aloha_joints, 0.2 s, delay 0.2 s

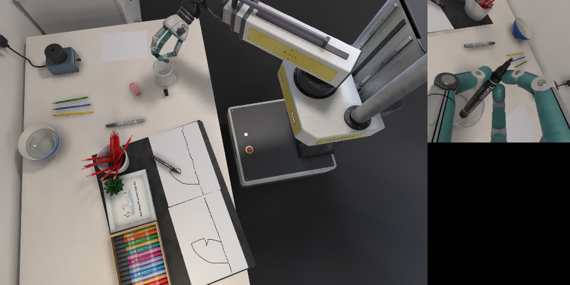R joints 41 20 20 63 -77 -7, 594 -191 954, 74 51 -44, 63 -75 21, 14, tips 0 -19 147, 9 7 145, -13 8 144. Torso joints 581. Camera 504 424 1804, -6 -28 -96, -99 17 1
[0.717, 0.020, 0.020, 1.105, -1.343, -0.123, 0.10, 0.000, -0.019, 0.147, 0.009, 0.007, 0.145, -0.013, 0.008, 0.144, 0.581]

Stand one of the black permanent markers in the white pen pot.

[0.714, 0.020, 0.020, 1.090, -1.341, -0.118, 0.00, 0.000, -0.005, 0.140, 0.006, -0.005, 0.141, -0.014, 0.002, 0.143, 0.533]
